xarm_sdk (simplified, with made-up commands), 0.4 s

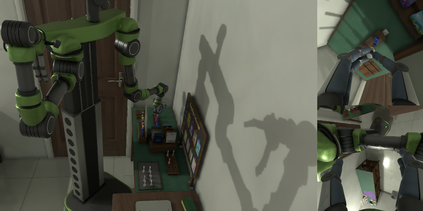R 188 -404 1703, -23 36 -90, 56 -71 -42, 126, tips 0 -75 146, 12 74 147, -12 74 147. L 135 599 887, 3 24 -97, -10 -96 -24, 3, tips 0 13 142, 12 -7 147, -12 -6 146. Base. Camera 1021 -940 2165, -42 71 -56, 83 55 9
right.set_servo_cartesian([187.9, -403.8, 1703.1, -154.8, -2.6, 37.4])
right.set_gripper_position(850)
right.move_thumb(0.0, -74.8, 145.6)
right.move_index(11.5, 73.6, 146.7)
right.move_middle(-11.5, 73.6, 146.7)
left.set_servo_cartesian([135.1, 598.5, 887.4, -165.9, -0.1, -6.1])
left.set_gripper_position(20)
left.move_thumb(0.0, 13.4, 142.2)
left.move_index(11.5, -7.2, 146.6)
left.move_middle(-11.5, -6.3, 146.2)
base.move(0.0, 0.0, 0.0)

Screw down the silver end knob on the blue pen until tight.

right.set_servo_cartesian([188.4, -403.8, 1703.0, -154.8, -2.6, 37.4])
left.set_servo_cartesian([135.4, 598.3, 886.8, -166.1, -0.1, -8.7])
left.set_gripper_position(0)
left.move_thumb(0.0, 6.3, 146.2)
left.move_index(11.5, -7.3, 146.4)
left.move_middle(-11.5, -2.9, 143.4)
